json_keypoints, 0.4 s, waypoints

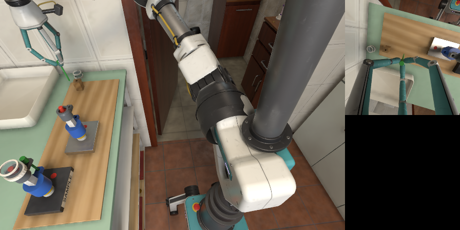R 572 -443 1087, 2 -11 -99, 30 95 -10, 9, tips 0 -12 198, 8 5 198, -9 5 198. Base. Camera 236 169 1458, -7 -64 -77, -99 13 -1
{"arm": {"points": [569.7, -429.5, 1206.5, 567.4, -456.5, 1088.7, 575.9, -429.2, 1085.8], "thumb": [0.0, -12.2, 198.0], "index": [8.3, 4.9, 198.3], "middle": [-8.9, 5.3, 198.1]}, "base": [0.0, 0.0, 0.000]}

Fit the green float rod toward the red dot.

{"arm": {"points": [524.2, -264.0, 1236.2, 527.2, -288.0, 1118.2, 528.2, -268.1, 1115.9], "thumb": [0.0, -2.1, 194.4], "index": [-5.7, -3.6, 191.8], "middle": [5.3, -3.1, 191.9]}, "base": [-0.2, -0.1, 0.000]}
